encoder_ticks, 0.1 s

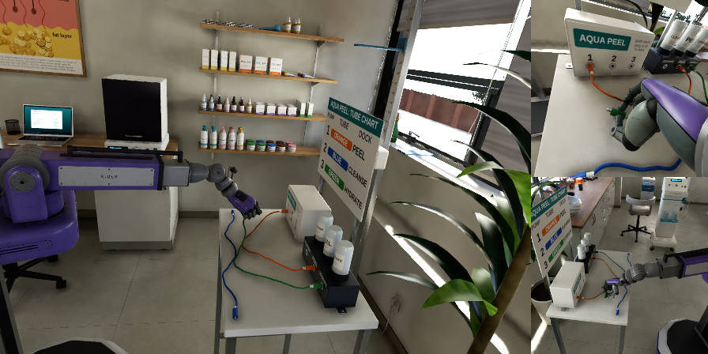R joints 5 84 68 -24 -47 73, 733 -89 915, 34 21 -92, 52 -86 0, 0, tips 17 36 106, 20 56 103, 7 33 70, -8 29 64, -17 31 57. Torso joints 648. Base. Camera 172 -1052 1523, 50 79 -37, 86 -50 9
2100,3007,68,1774,1513,2878,0,17,36,106,20,56,103,7,33,70,-8,29,64,-17,31,57,648,0,0,2048

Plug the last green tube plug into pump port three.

2095,3013,86,1692,1454,3013,0,20,57,90,24,37,88,7,33,69,-9,29,63,-16,30,58,648,0,0,2048
